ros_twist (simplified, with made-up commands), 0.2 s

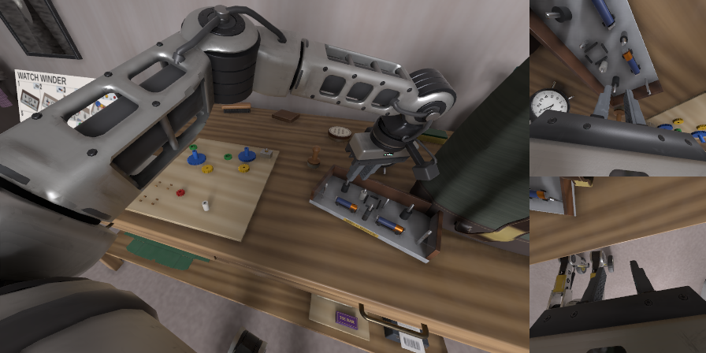R 329 -291 946, 0 0 -100, 16 -99 0, 44. L 524 -6 878, 23 16 -96, -56 83 0, 23. Base. Head 27 41. Camera 115 38 1172, 67 34 -66, 45 -89 0

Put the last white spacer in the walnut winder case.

right_twist: {linear: {x: 0.000, y: 0.000, z: 0.000}, angular: {x: 0.00, y: 0.00, z: 0.00}}
right_gripper: {position: 0.044}
left_twist: {linear: {x: -0.121, y: 0.199, z: 0.006}, angular: {x: -0.12, y: 0.13, z: -0.01}}
left_gripper: {position: 0.026}
cmd_vel: {linear: {x: 0.000, y: 0.000}, angular: {z: 0.00}}
head: {pan: 0.00, tilt: 0.00}
